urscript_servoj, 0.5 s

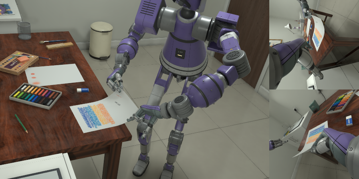R joints -25 23 11 134 40 -14 70, 334 -214 73, 59 74 -32, 72 -66 -21, 0, tips 14 38 126, 17 49 125, 7 45 63, -10 43 56. L joints 121 22 -124 67 -2 37 25, 617 -20 114, 56 -43 -71, 62 79 0, 72, tips 15 12 123, 16 -106 124, 6 -44 74, -10 -40 66. Torso joints 395. Camera 1600 241 941, -81 -24 -53, -36 92 13
servoj([-0.4292, 0.3955, 0.1999, 2.3382, 0.6898, -0.2440, 1.2292]) # right
rq_move(255) # right
set_thumb([0.014, 0.038, 0.126]) # right
set_index([0.017, 0.049, 0.125]) # right
set_middle([0.007, 0.045, 0.063]) # right
set_ring([-0.010, 0.043, 0.056]) # right
servoj([2.1111, 0.3759, -2.1726, 1.1781, -0.0422, 0.6460, 0.4443]) # left
rq_move(64) # left
set_thumb([0.015, 0.012, 0.123]) # left
set_index([0.016, -0.106, 0.124]) # left
set_middle([0.006, -0.044, 0.074]) # left
set_ring([-0.010, -0.040, 0.066]) # left
set_torso([0.395])

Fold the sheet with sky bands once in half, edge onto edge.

servoj([-0.3550, 0.5284, 0.3533, 2.4084, 0.8992, -0.6356, 1.5428]) # right
rq_move(254) # right
set_thumb([0.016, 0.055, 0.120]) # right
set_index([0.019, 0.037, 0.120]) # right
set_middle([0.007, 0.044, 0.063]) # right
set_ring([-0.010, 0.042, 0.056]) # right
set_index([0.015, -0.106, 0.124]) # left
set_middle([0.006, -0.043, 0.075]) # left
